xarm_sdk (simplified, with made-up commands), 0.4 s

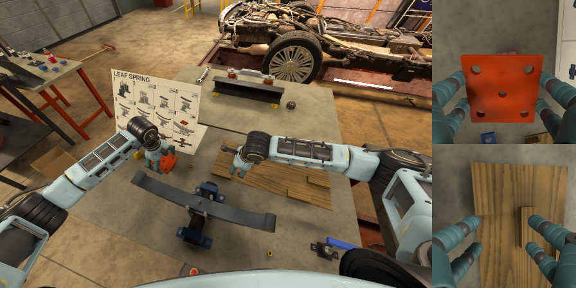R 463 -129 98, 32 9 -94, 87 -42 26, 53, tips 18 -34 131, 19 35 131, -19 35 131, -19 -35 131. L 517 175 85, 13 -2 -99, 85 -51 12, 76, tips 18 44 131, 19 -48 131, -19 -48 131, -19 45 132. Base. Head -6 52. Camera 130 -7 664, 62 -6 -79, -10 -100 0
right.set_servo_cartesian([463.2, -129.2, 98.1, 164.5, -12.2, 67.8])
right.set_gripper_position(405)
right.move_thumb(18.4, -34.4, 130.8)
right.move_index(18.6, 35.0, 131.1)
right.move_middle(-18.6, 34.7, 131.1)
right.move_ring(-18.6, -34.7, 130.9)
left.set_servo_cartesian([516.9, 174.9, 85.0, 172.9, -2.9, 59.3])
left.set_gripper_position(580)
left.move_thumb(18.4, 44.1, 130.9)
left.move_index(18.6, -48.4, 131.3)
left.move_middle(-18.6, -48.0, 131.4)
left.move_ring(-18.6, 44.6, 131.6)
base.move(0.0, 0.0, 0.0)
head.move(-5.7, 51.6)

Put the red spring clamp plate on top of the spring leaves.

right.set_servo_cartesian([462.7, -129.0, 98.1, 164.5, -12.2, 67.8])
right.set_gripper_position(402)
right.move_thumb(18.4, -35.1, 130.7)
right.move_index(18.6, 34.7, 131.0)
right.move_middle(-18.6, 34.9, 131.1)
right.move_ring(-18.6, -35.3, 130.9)
left.set_servo_cartesian([498.1, 146.4, 163.5, 160.6, -5.9, 61.8])
left.set_gripper_position(468)
left.move_thumb(18.4, 14.6, 126.4)
left.move_index(18.6, -1.5, 121.8)
left.move_middle(-18.6, -2.2, 121.9)
left.move_ring(-18.6, 1.0, 121.4)
base.move(0.1, 0.0, 0.0)
head.move(-5.8, 51.6)
